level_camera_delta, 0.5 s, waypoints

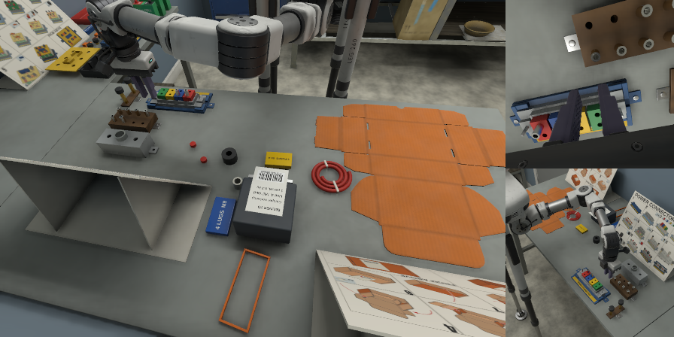R -348 436 617, 0 100 0, -98 0 21, 21. Base. Camera 524, -6 81 59, 100 7 0

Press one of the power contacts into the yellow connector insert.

R413517452499499500500 B500500500
